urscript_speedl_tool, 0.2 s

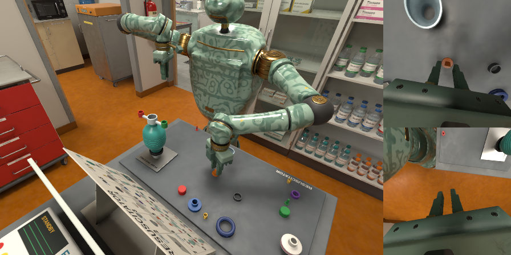R -118 355 862, 0 100 0, -33 0 -94, 18. L 107 583 499, 0 100 -1, 43 0 -90, 29. Base. Camera 625, 1 61 79, 100 -2 0

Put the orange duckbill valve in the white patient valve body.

speedl(in_tool([0.000, 0.000, 0.000, 0.00, 0.00, 0.00]), a=5) # right
rq_move(213) # right
speedl(in_tool([0.003, -0.001, 0.004, 0.00, 0.00, 0.00]), a=5) # left
rq_move(226) # left
set_base([0.000, 0.000, 0.00])
